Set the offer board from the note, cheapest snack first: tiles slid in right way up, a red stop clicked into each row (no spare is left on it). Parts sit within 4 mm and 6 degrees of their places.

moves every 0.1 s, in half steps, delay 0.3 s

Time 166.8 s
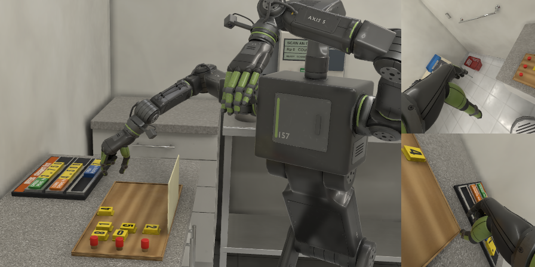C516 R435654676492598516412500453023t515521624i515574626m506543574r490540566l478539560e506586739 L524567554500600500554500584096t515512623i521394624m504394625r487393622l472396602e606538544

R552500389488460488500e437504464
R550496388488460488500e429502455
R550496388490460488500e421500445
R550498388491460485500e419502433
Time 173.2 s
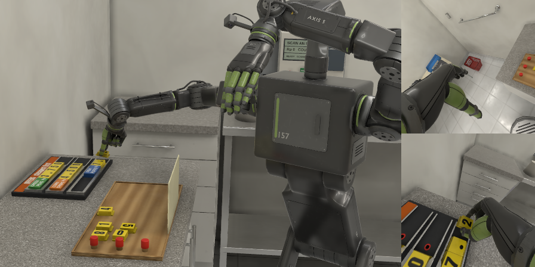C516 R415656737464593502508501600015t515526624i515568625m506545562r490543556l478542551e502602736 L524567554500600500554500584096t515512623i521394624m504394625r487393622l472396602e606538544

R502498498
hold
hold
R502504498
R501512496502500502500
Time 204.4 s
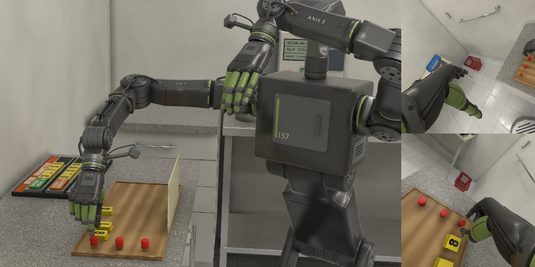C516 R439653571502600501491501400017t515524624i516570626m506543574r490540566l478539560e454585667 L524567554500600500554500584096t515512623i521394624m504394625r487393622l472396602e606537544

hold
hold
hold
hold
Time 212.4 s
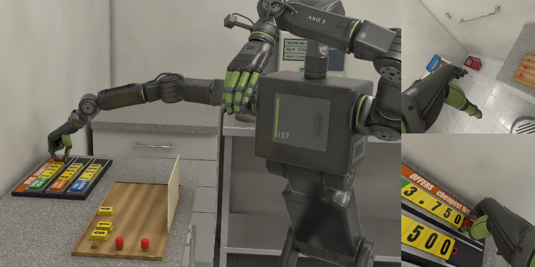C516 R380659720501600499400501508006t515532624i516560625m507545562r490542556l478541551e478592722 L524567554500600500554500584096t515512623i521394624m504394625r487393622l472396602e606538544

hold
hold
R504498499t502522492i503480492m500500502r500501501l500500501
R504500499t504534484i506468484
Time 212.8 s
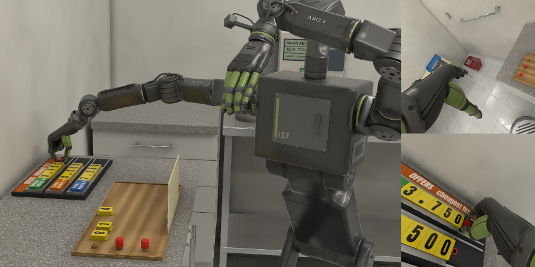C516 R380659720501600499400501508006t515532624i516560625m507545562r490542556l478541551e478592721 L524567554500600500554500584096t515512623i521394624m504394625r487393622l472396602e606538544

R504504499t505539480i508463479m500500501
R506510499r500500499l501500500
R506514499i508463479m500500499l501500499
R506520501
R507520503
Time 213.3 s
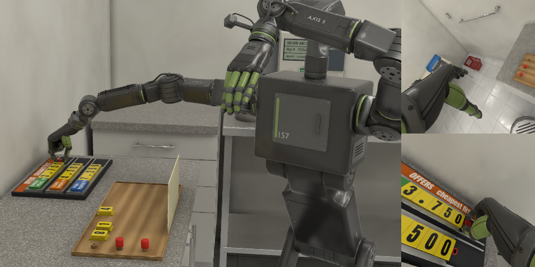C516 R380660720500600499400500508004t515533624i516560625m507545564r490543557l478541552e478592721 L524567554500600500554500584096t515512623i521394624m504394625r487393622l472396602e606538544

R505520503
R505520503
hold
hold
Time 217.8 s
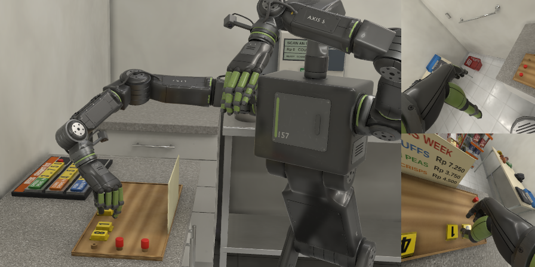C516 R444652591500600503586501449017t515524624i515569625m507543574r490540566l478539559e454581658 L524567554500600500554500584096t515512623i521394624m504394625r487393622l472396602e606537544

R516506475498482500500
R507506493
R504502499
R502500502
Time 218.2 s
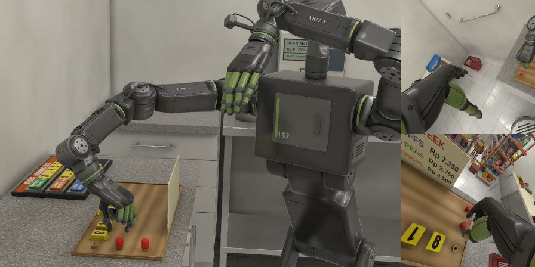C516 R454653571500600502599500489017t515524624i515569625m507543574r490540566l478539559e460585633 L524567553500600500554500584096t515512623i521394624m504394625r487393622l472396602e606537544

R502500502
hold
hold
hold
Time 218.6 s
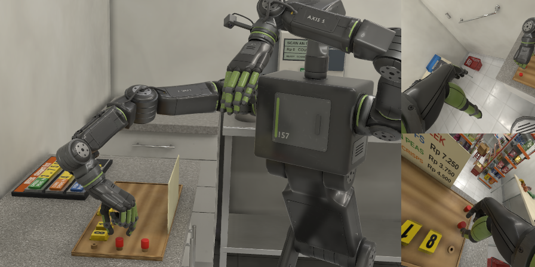C516 R455655570500600502600500492017t515524624i515569625m507543574r490540566l478539559e461586631 L524567554500600500554500584096t515512623i521394624m504394625r487393622l472396602e606537544

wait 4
R503498504
hold
hold
hold
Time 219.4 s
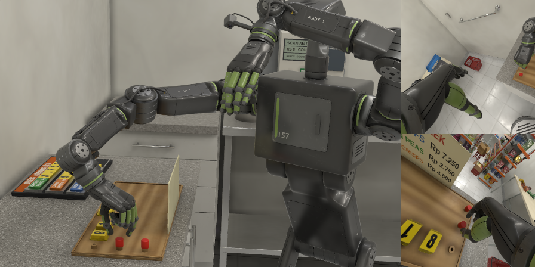C516 R455655570500600502600500492017t515524624i515569625m507543574r490540566l478539559e461586631 L524567554500600500554500584096t515512623i521394624m504394625r487393622l472396602e606537544

R504508499500498500500
R502518502
R502520502
R502514502t500505500i500496500
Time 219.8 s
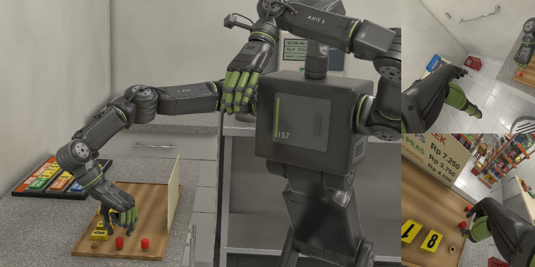C516 R455655570500600502600500492017t515524624i515569625m507543574r490540566l478539559e461586631 L524567554500600500554500584096t515512623i521394624m504394625r487393622l472396602e606537544

R504508501
Ri500496500
Rt500504500i500496500
Rt500504500i500496500
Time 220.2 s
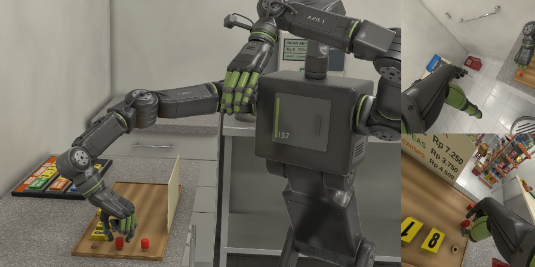C516 R455660570500600502600500493014t515527624i515568625m507543574r490540566l478539559e461589630 L524567554500600500554500584096t515512623i521394624m504394625r487393622l472396602e606537544

R504492501t500504500i500496500
R502484502t500504500i500495500
R502476502t500503499i500496499
R502470502t500507497i501492497m500500497r500501498l501500498
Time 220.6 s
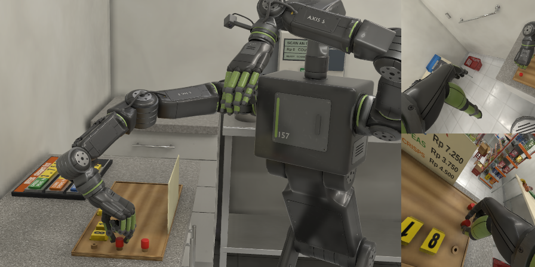C516 R455660570500600502600500493007t515531624i515563626m507543574r490540566l478539559e461589630 L524567554500600500554500584096t515512623i521394624m504394625r487393622l472396602e606537544

R503468504r500500497
R502468510500504502500t501510498i502492498m500500497r500500497l501500497
R495474527500516502500t501510498i501492498m500500497r500500497
R484480549500530500500m500500497r500500497l501500498
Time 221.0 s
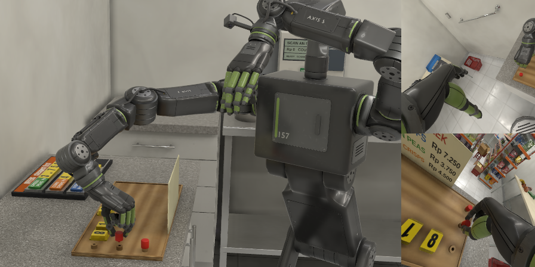C516 R455655570500600502600500493005t515532624i515561625m507543572r490540565l479539558e461587631 L524567554500600500554500584096t515512623i521394624m504394625r487393622l472396602e606537544

R473488578500546500500i501490497m500500497r500500497l500500498e470482609
R466494599500558500500m500500497r500500497l500500498e475484636
R462496610500564498500m500500497l500500498e490494650
R461496614498568500500t501510497m500500497r500501497l500501498e504500652
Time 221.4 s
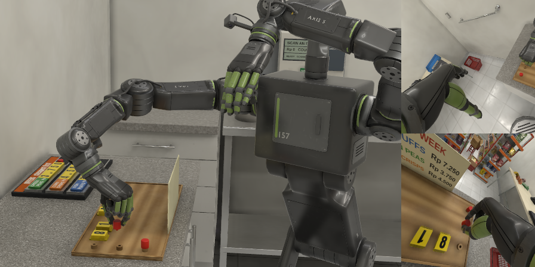C516 R452650578499600503597501476005t515533624i515562625m507544569r490540561l479539555e457584642 L524567554500600500554500584096t515512623i521394624m504394625r487393622l472396602e606537544

R463498614500570500500t501511497i502489497m500500497l500501498
R461496614500570500500i502488497m500501498
R459498615500568500500r500501499l500501499
R459496615500568500500m500501499
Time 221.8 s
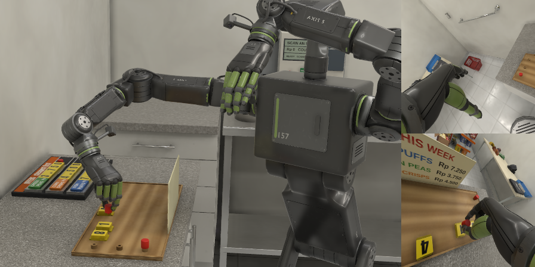C516 R443650602500600502573501432005t515533624i515562625m507544565r490540558l479540553e454582675 L524567554500600500554500584096t515512623i521394624m504394625r487393622l472396602e606537544

R459498615502568500500
R459498615500570500500t501512497r499502499e569538592
R459496615500570500500
R461496614500568500500
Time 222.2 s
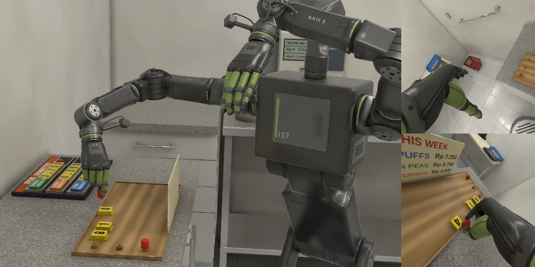C516 R434649624501600501535501406005t515533624i516561626m507545563r490541556l478541551e465586705 L524567554500600500554500584096t515512623i521394624m504394625r487393622l472396602e606537544

R459498615502568500500
R459498615502568500500
R457496615500570500500
R457496615500570500500e548502530
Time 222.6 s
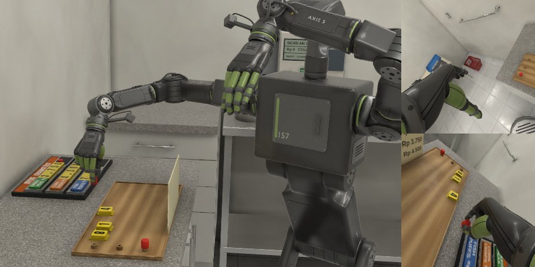C516 R424649649501600500483501402005t515533625i516561626m507545563r490543556l478541551e480593724 L524567554500600500554500584096t515512623i521394624m504394625r487393622l472396602e606538544

R459498613502568502500
R459498613502568502500
R459498613500570500500
R459498613500568500500e507492505
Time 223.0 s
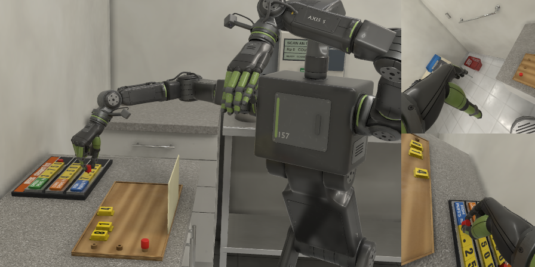C516 R414649675502600500435501424005t515533625i516561626m507545563r490543556l478541551e492594732 L524567554500600500554500584096t515512623i521394624m504394625r487393622l472396602e606537544

R458502609502566500500e500494500
R463506600502562500500e491494495
R471512578502548502500
R481516554502534502500
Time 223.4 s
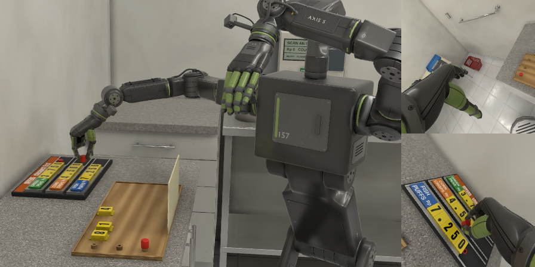C516 R403649704502600499404501473005t515533625i516561626m507545563r490543556l478541551e497591735 L524567554500600500554500584096t515512623i521394624m504394625r487393622l472396602e606538544

R490516526500518500500
R497514509500508500500
R500510500
R502506498
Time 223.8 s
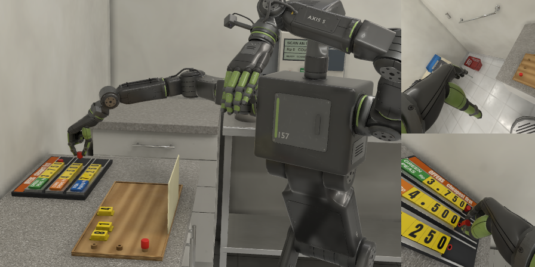C516 R397652719501600499400501506005t515533625i516561626m507545563r490543556l478541551e495590734 L524567554500600500554500584096t515512623i521394624m504394625r487393622l472396602e606538544

R502502498
R502500500
hold
Rt502511496
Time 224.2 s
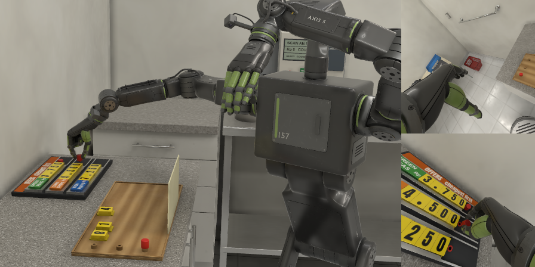C516 R397655720501600499400501508005t515533625i516561626m507545563r490543556l478541551e494591734 L524567554500600500554500584096t515512623i521394624m504394625r487393622l472396602e606538544

hold
hold
hold
hold
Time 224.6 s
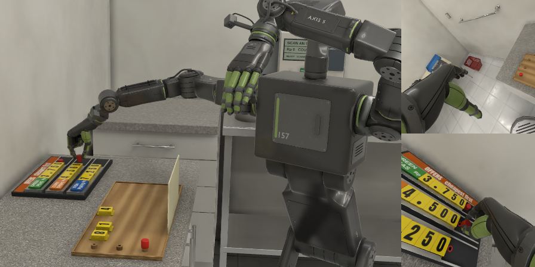C516 R397655720501600499400501508005t515533624i516561626m507545563r490543556l478541551e494591734 L524567554500600500554500584096t515512623i521394624m504394625r487393622l472396602e606538544

R502498498
hold
R502496498
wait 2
R502504498
R501508496
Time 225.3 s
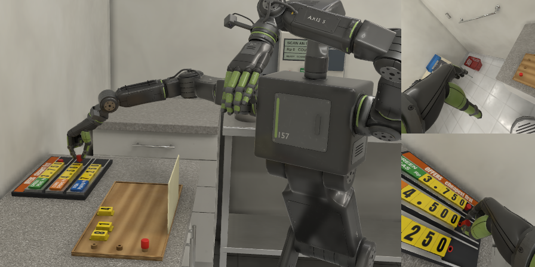C516 R397655720501600499400501508005t516533624i516561626m507545563r490543556l478541551e494591734 L524567554500600500554500584096t515512623i521394624m504394625r487393622l472396602e606538544

R499506494
R501504494500500502500
R501502494
R503500495
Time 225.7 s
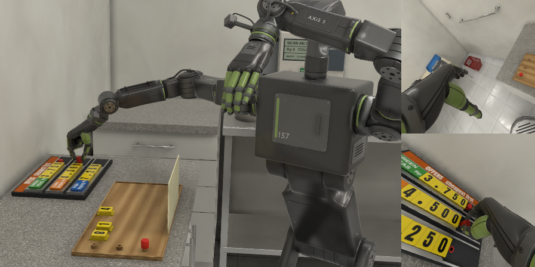C516 R397657719501600499400501508005t516533624i516561626m507545563r490543556l478541551e494591733 L524567554500600500554500584096t515512623i521394624m504394625r487393622l472396602e606538544

R502500498
R502502500
R502504500
R502504500
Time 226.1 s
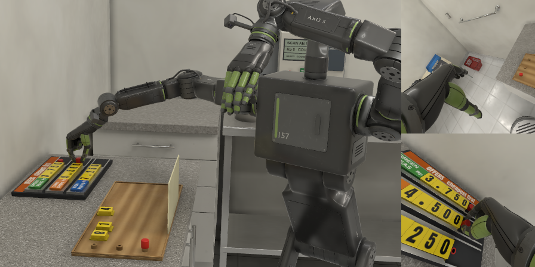C516 R396658718500600499400500508005t516533624i516561626m507545563r490543556l478541551e493591733 L524567554500600500554500584096t515512623i521394624m504394625r487393622l472396602e606538544

R502502498
hold
R504498499
hold
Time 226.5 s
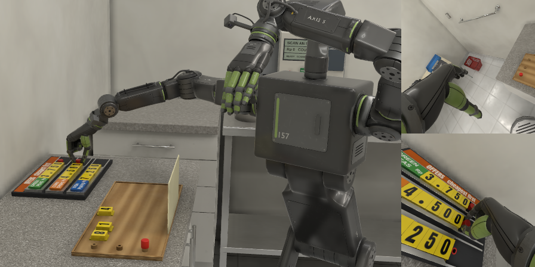C516 R396659718500600499400500508005t516533624i516561626m507545563r490543556l478541551e493591733 L524567554500600500554500584096t515512623i521394624m504394625r487393622l472396602e606538544

R502498500
hold
Rt501515496i502484494m500500501r500500501
R502498500t503527489i505472487l501500501
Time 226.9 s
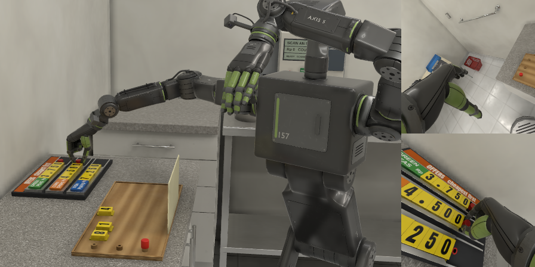C516 R396659718500600499400500508005t516533624i516561626m507545563r490543556l478541551e493591733 L524567554500600500554500584096t515512623i521394624m504394625r487393622l472396602e606538544

R502500500t505539481i508462478
R504506499t505539480l501500500
R504510499t504533485i506468484m500500499r500500499l500500499
R506516501t504532485i506469484
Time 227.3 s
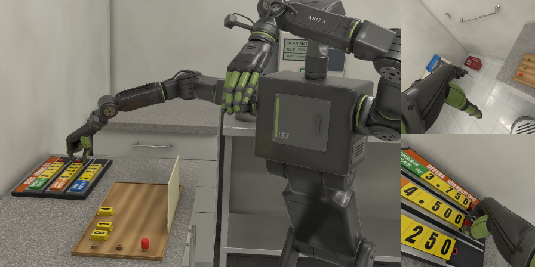C516 R396659718500600499400500508004t516533624i516560625m507545563r490543557l478541552e493591733 L524567554500600500554500584096t515512623i521394624m504394625r487393622l472396602e606538544

R506520501t505535483i507466481
R504522501t506538480i508462478
R505522503t506538479i508463478
hold
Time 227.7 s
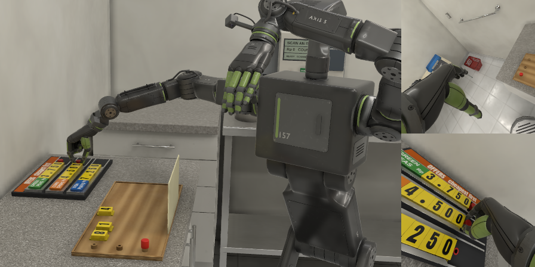C516 R397660718499600499400499508003t515535624i516560625m507545563r490543556l478541551e493592733 L525567554500600500554500584096t515512623i521394624m504394625r487393622l472396602e606538544

hold
R503512504
R503502504t504530487i506471486
R501498504t501511497i502489497
R501496504t500499500i500501500
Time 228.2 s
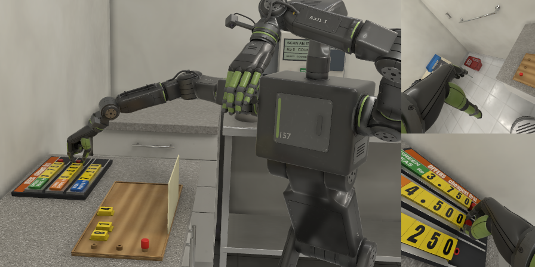C516 R397660718499600499400499508002t515535623i516559625m507545562r490543556l478541551e493592733 L525567554500600500554500584096t515512623i521394624m504394625r487393622l472396602e606538544

R502494502t500498499i500504500
R502494502t499497499i499505500
Rt500492500i499509500m500499505r500500503l500500503
Rt500492500i499506500r500499504l500499503
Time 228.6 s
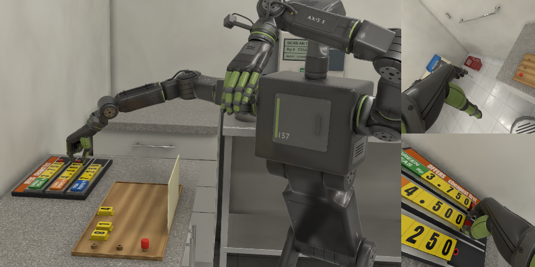C516 R396660718500600499400500508005t515532624i516560625m507545562r490543556l478541551e493591733 L524567554500600500554500584096t515512623i521394624m504394625r487393622l472396602e606538544

R504496499t500495500m499499509r500498507l501498506
Rt500499500m499500506
Rm500500502r500500503l500500503
R502488500m500500502r500500502l500500502
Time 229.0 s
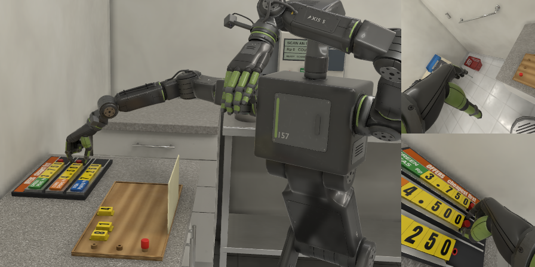C516 R396660718500600499400500508016t515525624i515568625m507544566r490542559l478541553e493591733 L524567554500600500554500584096t515512623i521394624m504394625r487393622l472396602e606538544

R504478497m500500502r500500502
R507468491500496500500
R513462480500488500500m500501502l501500501e507502505
R525466455500474500500r500499501
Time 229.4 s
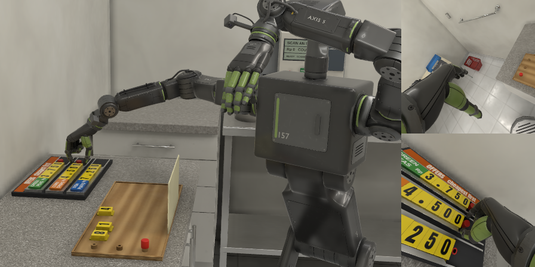C516 R396659718500600499400500508018t515524624i515569625m506543571r490541563l478540558e493591733 L524567554500600500554500584096t515512623i521394624m504394625r487393622l472396602e606538544

R537474431500460500500m500500501
R545486409500446500500
R553496395500438500500
R556498389500434500500e502514500
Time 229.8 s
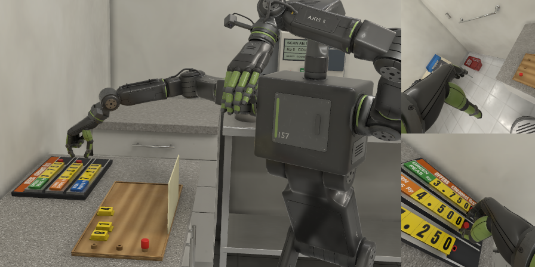C516 R399652713500600499400500498018t515524624i515569625m506544574r490541565l479539559e496590735 L524567554500600500554500584096t515512623i521394624m504394625r487393622l472396602e606538544

R557498387500432498500e493518495
R557498387498432498500e484514491
R555500387498432498500e473512484
R555498387500432498500e462508478
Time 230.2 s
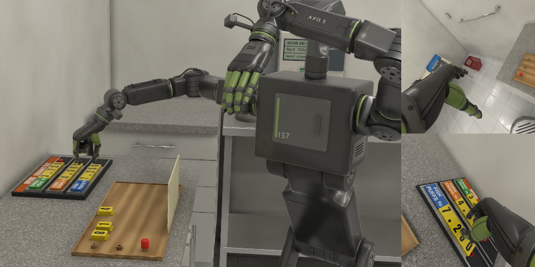C516 R410651692500600500411501454018t515524624i515569625m507543574r490540566l479539560e498591736 L524567554500600500554500584096t515512623i521394624m504394625r487393622l472396602e606537544

R557498387500432500500e455502473
R557498387500434500500e447504465
R558498388500434498500
R556496389498434498500
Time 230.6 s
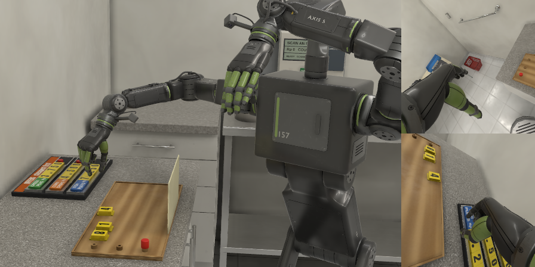C516 R422651667501600501446501416018t515524624i515569625m507543574r490540566l479539560e493593733 L524567554500600500554500584096t515512623i521394624m504394625r487393622l472396602e606537544

R556498391500434500500
R556498391500434500500
R556498391500434498500
R556498391500432500500
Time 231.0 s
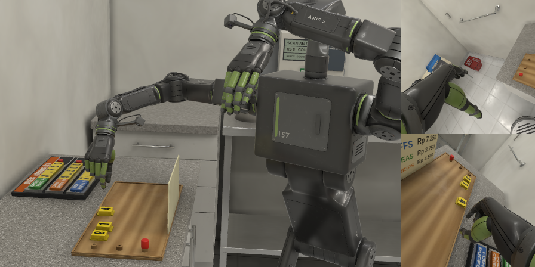C516 R435651642502600501494501400018t515524624i515569625m507543574r490540566l479539560e480592723 L524567554500600500554500584096t515512623i521394624m504394625r487393622l472396602e606537544

R556496391498434500500
R556496391498434500500
R556498389500434500500
R556498389500434500500e471486347
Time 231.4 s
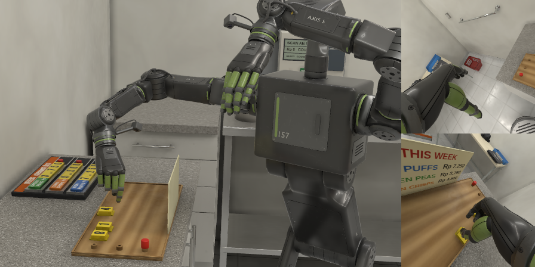C516 R445651621502600503538502408018t515524624i515569625m507543574r490540566l479539560e463586703 L524567554500600500554500584096t515512623i521394624m504394625r487393622l472396602e606537544

R556498391498434500500e487494344
R553498395498436500500e504502345
R550502402500440500500e519510353
R542504424500454500500e525512378
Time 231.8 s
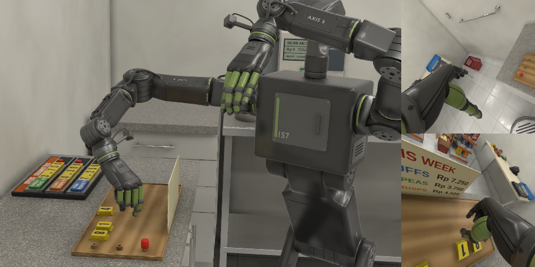C516 R459652593501600503583501444018t515524624i515569625m507543574r490540566l479539560e454581672 L524567554500600500554500584096t515512623i521394624m504394625r487393622l472396602e606537544

R530506448500468500500
R518506475498482500500
R508504490
R502504500500498502500
